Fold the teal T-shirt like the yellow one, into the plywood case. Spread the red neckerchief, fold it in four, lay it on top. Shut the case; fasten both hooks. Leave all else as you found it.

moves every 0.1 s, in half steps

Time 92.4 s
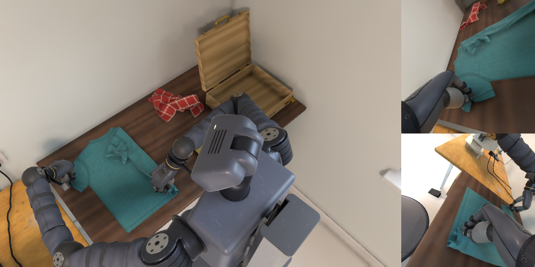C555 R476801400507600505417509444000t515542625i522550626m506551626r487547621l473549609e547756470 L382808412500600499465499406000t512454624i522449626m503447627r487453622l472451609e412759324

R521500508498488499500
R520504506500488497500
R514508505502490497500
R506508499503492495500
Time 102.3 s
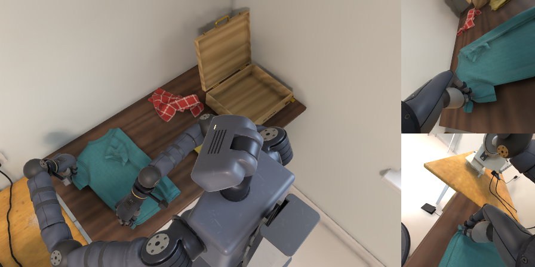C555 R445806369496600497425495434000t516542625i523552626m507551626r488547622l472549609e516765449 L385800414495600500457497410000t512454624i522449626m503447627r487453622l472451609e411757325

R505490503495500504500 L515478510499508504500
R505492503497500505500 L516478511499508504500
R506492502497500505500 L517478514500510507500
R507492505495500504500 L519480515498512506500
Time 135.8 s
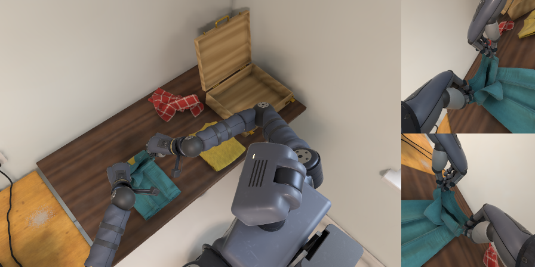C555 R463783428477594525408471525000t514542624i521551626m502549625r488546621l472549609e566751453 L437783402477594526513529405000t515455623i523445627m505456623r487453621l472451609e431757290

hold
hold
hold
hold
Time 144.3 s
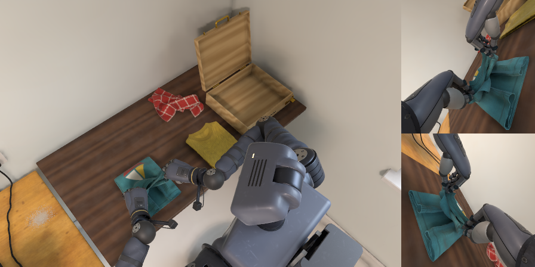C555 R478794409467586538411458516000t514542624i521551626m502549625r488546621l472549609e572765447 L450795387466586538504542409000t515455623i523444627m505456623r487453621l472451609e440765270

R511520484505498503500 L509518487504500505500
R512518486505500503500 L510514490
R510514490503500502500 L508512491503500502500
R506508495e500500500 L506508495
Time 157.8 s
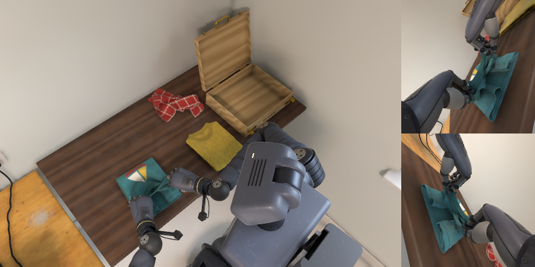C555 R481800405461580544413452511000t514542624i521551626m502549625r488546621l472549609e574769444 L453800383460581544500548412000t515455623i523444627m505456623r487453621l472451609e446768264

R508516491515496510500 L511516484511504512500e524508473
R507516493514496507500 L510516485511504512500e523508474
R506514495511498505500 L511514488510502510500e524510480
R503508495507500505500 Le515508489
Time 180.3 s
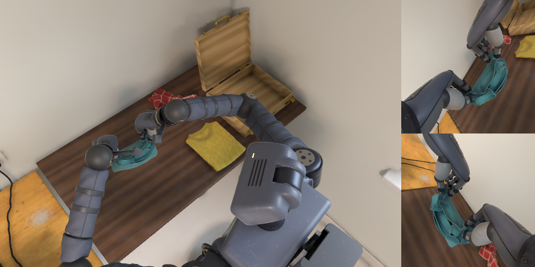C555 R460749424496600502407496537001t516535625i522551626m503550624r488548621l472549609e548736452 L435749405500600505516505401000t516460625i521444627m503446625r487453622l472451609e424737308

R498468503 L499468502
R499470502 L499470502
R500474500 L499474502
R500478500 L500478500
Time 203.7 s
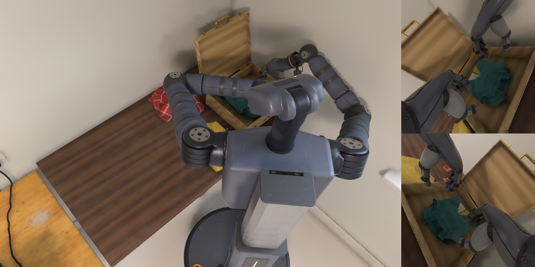C555 R586778521496600501406496533041t515519625i521574625m504575625r488574622l473577609e656753454 L559778495499600506520506402040t515481624i521426625m504426625r488425622l472423609e484737475

Le499492502
hold
hold
hold
R498508503t500506499i500496500m500496500r500496500l500495500 L498506506t500496500i500503500m500504500r500505500l500505500
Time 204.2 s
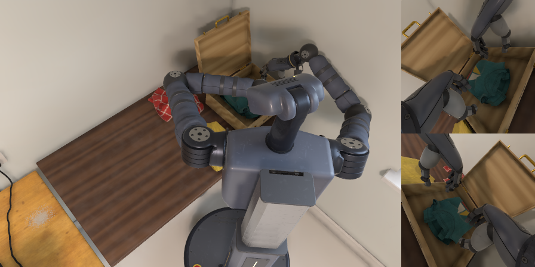C555 R586778521496600501406496533041t515519625i521574625m504575625r488574622l473577609e656752454 L559778495499600505520505402040t515481624i521426625m504426625r488425622l472423609e484735476

R495514507t500513499i500488500m500488500r500488500l500487500 L498512510t500488500i500511500m500512500r500513500l500513500
R493520507t500513500m500488500r500488500l500487500 L495518514i500511500r500513500
R493522507t500502500i500497500m500498500r500495500l500495500 L497522515m500507500r500505499l501504500
R493524510t501510498i500495499m500498499r500496500l500497500 L497524515t501491498i500504499m500502499r500503499l501503500
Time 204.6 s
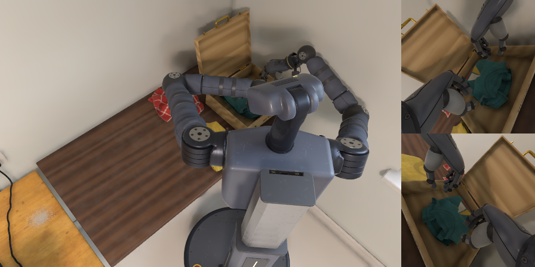C555 R585782522497600501406496533018t515531625i521564625m504564625r488563622l473565609e654754454 L558781498499600505520505402018t515470624i521436625m504437625r488437622l472435609e483737475

R493526510t500502500i500497500m500496500l500498500 L497526515t500499500i500502500m500503500r500502500
R493530507t501510497i500494498m500496499 L497528515t500494498i500503499m500502499l500503500
R493530507t502521492i499488496m500493498 L496530512t501482493i500510497m500506498
R495530507503500500500t500502500i500499500m500499500 L496530512t500499500i500501500m499500500
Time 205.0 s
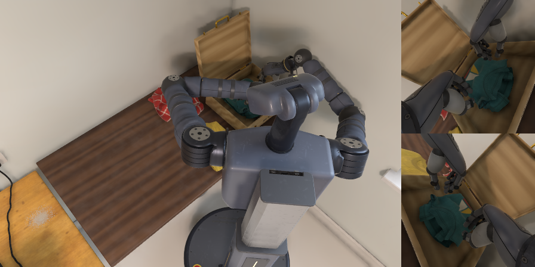C555 R584788524496600501406496533003t516541621i521557623m504560624r487561622l472563609e651756454 L558788501499600505520505402006t516462622i521441624m504440624r488439622l473437609e482740474

R497530505t501508497i500496499m500497499 L498530510t501490497i500505499m500503500
R497530505t499488504i501504502m500502501 L498530506t499510504i500496502m500498502e500508497
R498528506m500501501 L499530504t500497500i500502500m500502500e501508498
R499526504 L499526504t499509503i500496501m500498500e501508498
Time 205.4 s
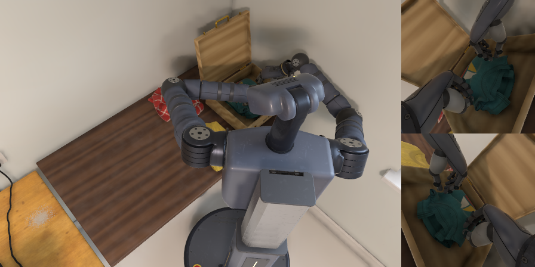C555 R583795526497600502406496533007t515537623i521559625m504560625r487561622l472563609e650758454 L557794503499600505520505402004t515461623i521442625m504441625r488439622l472437609e482742473

R500524503 L500526503i500498501m500499500
R500522503 L499522502
R502518501 L500518500
R502510501 L500510500
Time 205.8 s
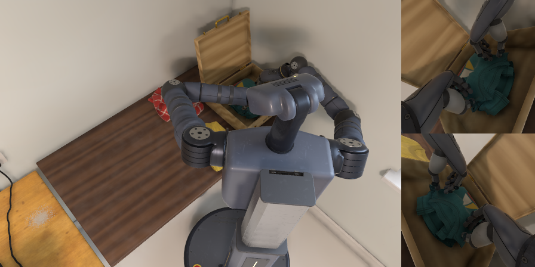C555 R583800526497600502406496533012t515533624i521560625m504560625r487561622l472563609e649760453 L557799503499600505520505402011t515466624i521440626m504440625r488439622l472437609e482745473

R500502500
hold
hold
hold
hold
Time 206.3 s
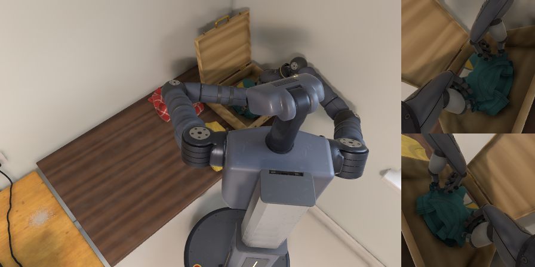C555 R583800526497600502406496533012t515533624i521560625m504560625r487561622l472563609e649760453 L557800503499600505520505402011t515466624i521440626m504440625r488439622l472437609e482745473

R500504500 L500506500
R500510500 L500510500
R501514498499500502500 L501514498
R501514498 L502514497
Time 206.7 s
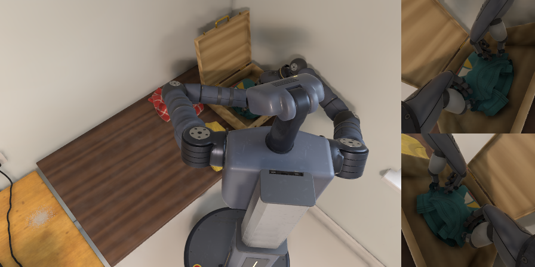C555 R583802526496600501406496533012t515533624i521560625m504560625r487561622l472563609e648761453 L557802503499600505520505402011t515466624i521440626m504440625r488439622l472437609e482746472

R502514497 L501514496
R503512495 L501512496
R506508495 L503508495
R506506495 L505504493
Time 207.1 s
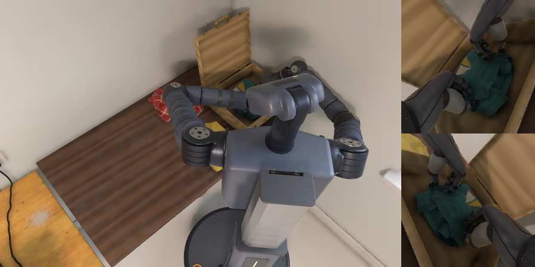C555 R584804525496600502406496533012t515533624i521560625m504560625r487561622l472563609e649762452 L558804502499600505520505402011t515466624i521440626m504440625r488439622l472437609e483748472

R507504493 L506504492t500501500
R508504491i499500500 L505504489
R510504490 L506502487
R510502490 L509502487
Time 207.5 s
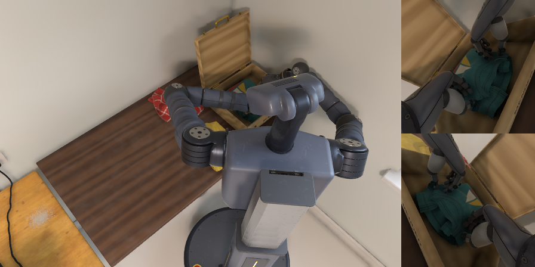C555 R586805524496600502406496533012t515533624i520561625m504560625r487561622l472563609e651763450 L559805500499600505520505402012t515467624i521440626m504440625r488439622l472437609e484748472

R510502490 L508502489
R508502491 L507500490
R506500495
Ri501499500
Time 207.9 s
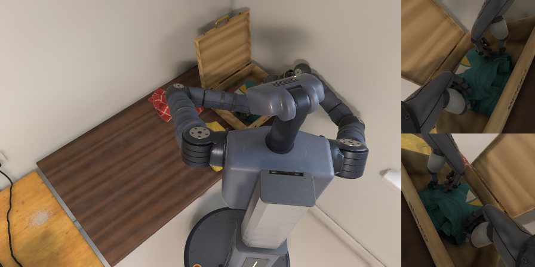C555 R587805522496600502406496533012t515533624i520561625m504560625r487561622l472563609e653764449 L560805498499600505520505402012t515467624i521440626m504440625r488439622l472437609e485749472

hold
Rm500501500
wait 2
Li500500499
hold
Rm500500501
hold
Ri499500500 Lt500497499r500505500l500505500
Rm500499500 Lt501492498i500502499m500502499
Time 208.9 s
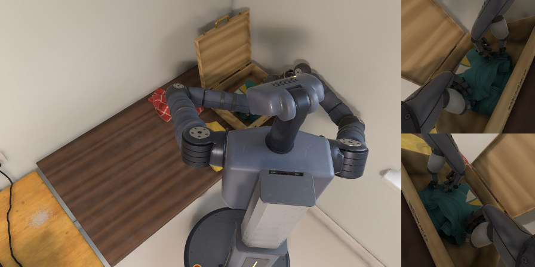C555 R587805522496600502406496533012t515533624i521560625m504561626r487561622l472563609e653763449 L560805498499600505520505402011t515466624i521440625m504440625r487440622l472438609e485749472

R500498500t500497500i499503500m500503500r500503500l500503500 L500498500t501492498i500503499r500503500l500503500
R500490500e505490503 L501490498500498500500t500498500i500501500m500500499r500498500l500498500
R500482500i500504500m500504500 L501482498t499506501i500497501m500497501r500494500l500494500
R500478500 L500476500t499510502i500495501m500496501r500493500l500493500
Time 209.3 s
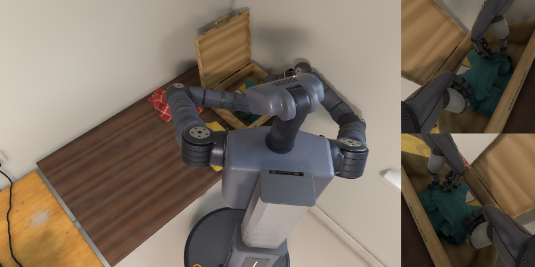C555 R587803522496600502406496533018t515531624i520563625m504563626r487564622l472565609e654762449 L560803498499600505521505402006t515462623i521441624m504440624r487441622l472439609e485748472

R500476500i501500500m500500499 L498474499i500496501
R498472499 L498472499e498482506
R498468499m500499500 L498470499m500499500e497478508
R500466497 L498466499
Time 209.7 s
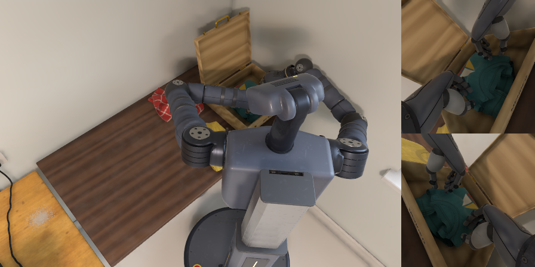C555 R587797522496600502406496533018t515531624i521563625m504563625r487564622l472566609e655760450 L560797498499600505521505402018t515470624i521437625m504437625r487436622l472434609e485745473

R497462498 L497462498
R492456494499502502500 L491456496500502500500
R485452490 L483452493500504500500
R479450485500504500500 L472450491500506500500
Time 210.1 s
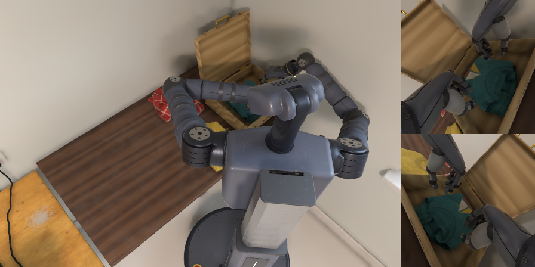C555 R586788521495600501406495534018t515531624i521563625m504563626r487564622l472566609e656757452 L558787497499600506520506402018t515470624i521437625m504437625r487436622l472434609e482741474

R471452482500506500500 L465454488500508500500
R466462479500506500500 L459462486500510500500e449470489
R460472477499506502500 L453474484497512500500
R454480475500510500500 L445482484499516502500
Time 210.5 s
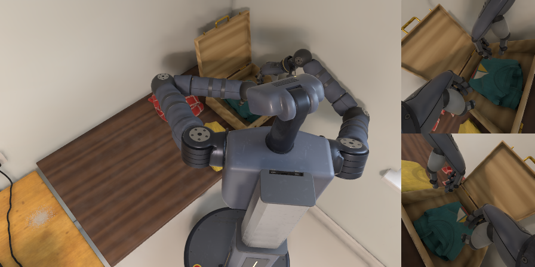C555 R578779516495600501408495538018t515531624i521563625m504563626r487564622l472566609e655755453 L549779494499600505512505401018t515470624i521437625m504437625r487436622l472434609e471735471

R445486471500514500500 L437486483500518500500
R434490469500516500500 L425488482500520500500
R427490469500516500500 L418490482500520500500
R424492469500518500500 L412494483500522500500e396478411
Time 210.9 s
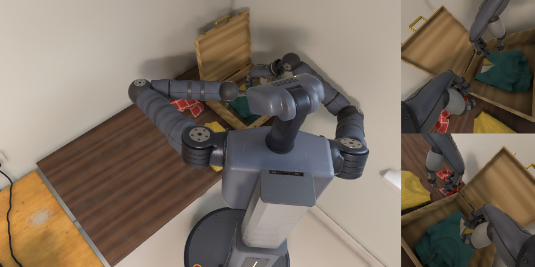C555 R564776510496600502413495548018t515531624i521563625m504563626r487564622l472566609e649756456 L533776490500600505498505400018t515470624i521437625m504437625r487436622l472434609e451732459

R422494468500520500500 L413496486498524499500e399474396
R421496470502520501500 L415496489498522499500e411472390
R419500473500522500500 L417498493500522500500
R414504477500524500500 L415504497500522500500
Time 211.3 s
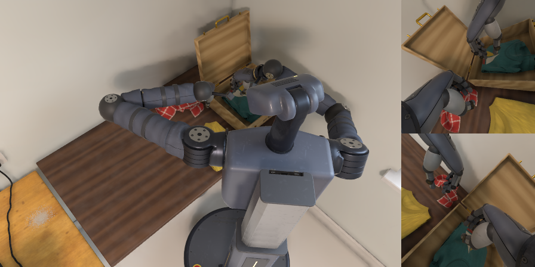C555 R547776503496600503421495562018t515531624i521563625m504563626r487564622l472566609e638757459 L514776488501600505480505402018t515470624i521437625m504437625r487436622l472434609e432726435

R409508483500526500500 L411508502500522500500
R405512485500526500500 L411512506500522500500
R406514488500526500500e413490513 L415514507500522500500
R412516490500526500500e423470517 L421516508501522498500
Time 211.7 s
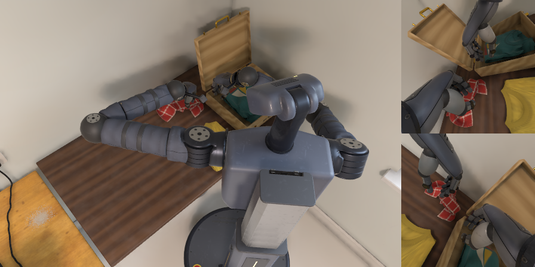C555 R526778500497600503435495576018t515531624i521563625m504563626r487564622l472566609e618757462 L495778488502600504464505407018t515470624i521437625m504437625r487436622l472434609e423722412

R423516495502522501500e433460516 L432518511501520498500
R437516500502518501500e443464512 L443520512502516501500
R450520502500516500500e454470507 L455520512500512503500
R461522504500512500500e461474504 L465522512499510502500
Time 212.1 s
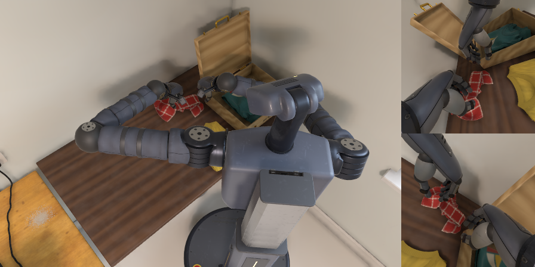C555 R511782499497600504447495585018t515531624i521563625m504563626r487564622l472566609e605749465 L482782491503600505453505412018t515470624i521437625m504437625r487436622l472434609e422720404

R467524506500510500500e469476503 L470524511500508500500
R472528505500508500500e473480501 L476528510500508500500
R476528503502506501500e477480501 L480530508500506500500
R481528503502506501500e478486500 L483530507500506500500
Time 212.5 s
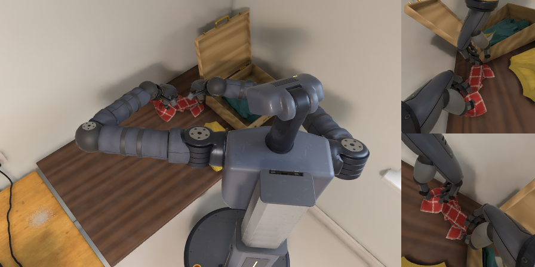C555 R505788500498600504453495588018t515531624i521563625m504563626r487564622l472566609e598744465 L476788493503600504448505415018t515470624i521437625m504437625r487436622l472434609e422720405

R487528505500506500500e481498496 L485528507
R489526505 L491526506500502500500
R494522505500502500500 L495520504500502500500
L498510503
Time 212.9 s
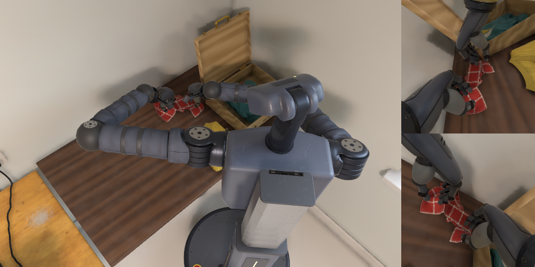C555 R502794502498600504456495589018t515531624i521563625m504563626r487564622l472566609e595745464 L474794494503600504445505416018t515470624i521437625m504437625r487436622l472434609e423722406

hold
hold
hold
R501506498 L500506500
R502514497 L500514500
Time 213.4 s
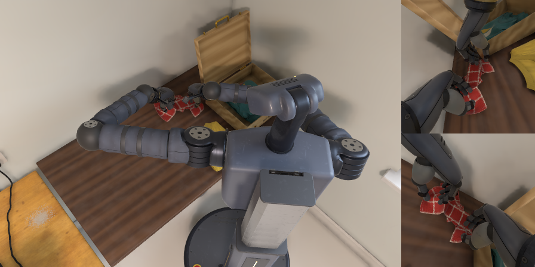C555 R502794501498600504456495590018t515531624i521563625m504563626r487564622l472566609e595746464 L473795494503600504445505416018t515470624i521437625m504437625r487436622l472434609e423722407

R504520498 L500518500
R504522498 L500520500
R504524498 L502524501
R504526498 L502524501
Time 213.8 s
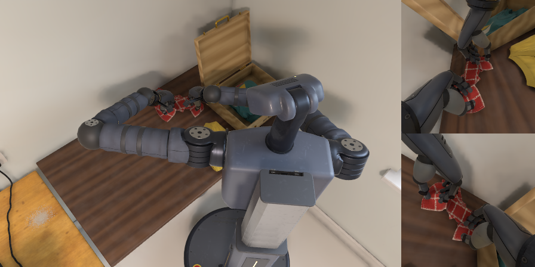C555 R503799501498600504456495589018t515531624i521563625m504563626r487564622l472566609e595748463 L473800495503600504445505416018t515470624i521437625m504437625r487436622l472434609e423723408

R503526500 L499526502502502501500
R501526498 L499526502
R500524500 L500524500
R499522502 L500522500
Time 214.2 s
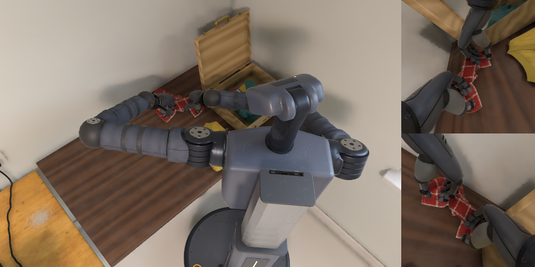C555 R503805501498600504456495590018t515531624i521563625m504563626r487564622l472566609e595751462 L473805495503600505445506417018t515470624i521437625m504437625r487436622l472434609e423724411

R499520502 L500518500
R499516502 L500514500
L500508500
R500502500
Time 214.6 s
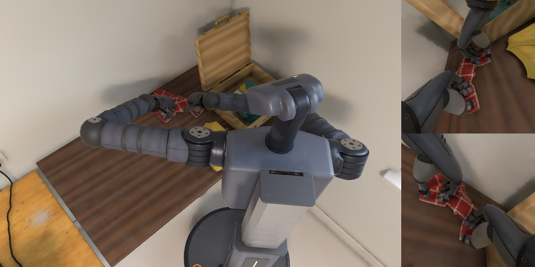C555 R503808501498600504456495590018t515531624i521563625m504563626r487564622l472566609e594753461 L473809495503600505445506417018t515470624i521437625m504437625r487436622l472434609e423725412

hold
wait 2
R500502500 L500502500
hold
R501502498 L500502500
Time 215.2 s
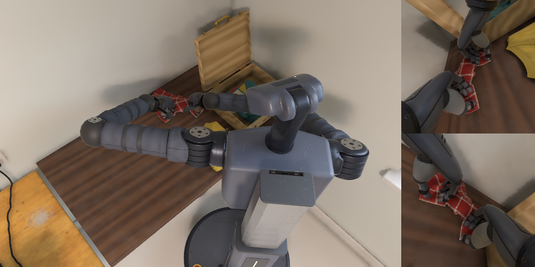C555 R503809501498600504456495590018t515531624i521563625m504563626r487564622l472566609e594753461 L473809495503600505445506417018t515470624i521437625m504437625r487436622l472434609e423725412

R501502498 L502502501
R500504500
L500502500
R500502500 L500504500
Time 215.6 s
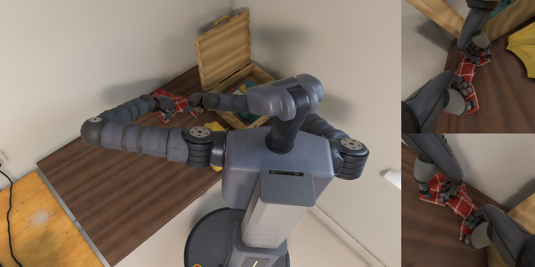C555 R503809501498600504456495590018t515531624i521563625m504563626r487564622l472566609e594753461 L473809495503600505445506417018t515470624i521437625m504437625r487436622l472434609e424725412

hold
R500504500
hold
L500504500
R500506500t501499501 Lt501500500
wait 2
Rt501505500i500495500m500495500r500494500l500495500 Lt501495500i500505500m500505500r500506500l500505500
R500506503 L500506503
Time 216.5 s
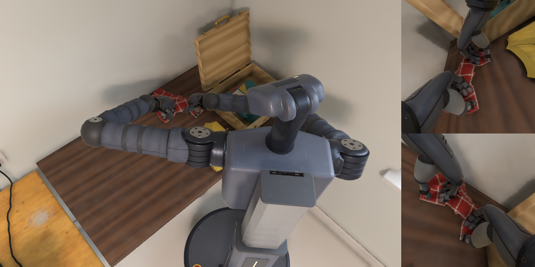C555 R503809501498600504456495589016t514531625i521562626m504562626r487563622l472565609e594753461 L473810495503600505445506417016t515469624i521438625m504437625r487437622l472435609e424725412

R499504504t501506500i500495500m500494500r500494500l500495500 Li500505500m500505500r500506500l500505500
R498504506t500505500i500494500m500494500r500494500l500495500 L502504504t500496500i500506500m500505500r500506500l500505500
R498504506t500505500i500494500m500494500r500494500l500495500 Lt500496500i500505500m500505500r500506500l500505500
R498506506t500505500i500494500m500494500r500494500l500495500 L502504504t500496500i500506500m500505500r500506499l500506500
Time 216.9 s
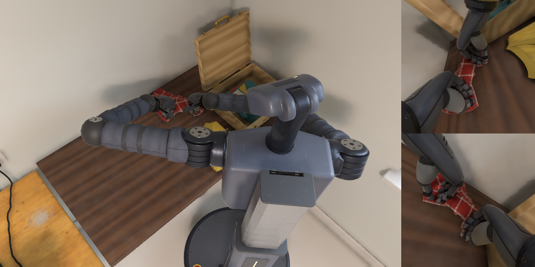C555 R502809502498600504456495589002t515538625i521555626m504555626r487555622l472558609e594753461 L474810496503600505444505417004t515463624i521445626m504444625r487445622l472442609e424725413

Rt500505500i500494500m500494500r500494500l500495500 Lt500496500i500506499m500505500r500506499l501506500
Rt500506500i500494499m500494500r500494500l500495500 Lt500496500i500506499m500505500r500506500l501506500
Rt500506499i500494498m500495499l501495500 Lt500496500i500505499m500505500l501506500
Rt501507499l501496500 L499506502t500495500m500505500
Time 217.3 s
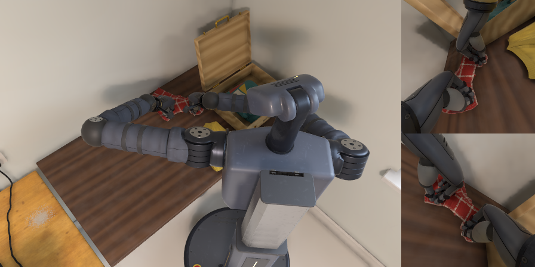C555 R502809502498600505456495589000t514541626i522551626m504549626r487548622l472552609e593753461 L474810496503600505444506417000t515460625i521449626m504450626r487452622l473449610e424726413

Rt502517493i498489496m501495497 Lt500494500i500504499
Rt504530485i497482492m501491495 Lt500493500
Rt506539476i496476488m501489493 Lt501491497i499506498m500503498
Rt506535479 Lt502475490i498515494m501507496
